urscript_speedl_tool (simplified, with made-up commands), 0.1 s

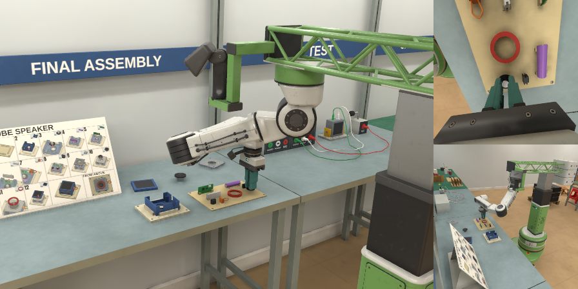R 149 697 1621, 0 100 1, -56 0 83, 15. Base. Camera 732, 1 31 95, 100 -3 0

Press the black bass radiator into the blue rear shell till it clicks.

speedl(in_tool([0.103, 0.013, -0.140, 0.00, 0.00, 0.00]), a=5)
rq_move(234)
set_base([0.000, 0.000, 0.00])
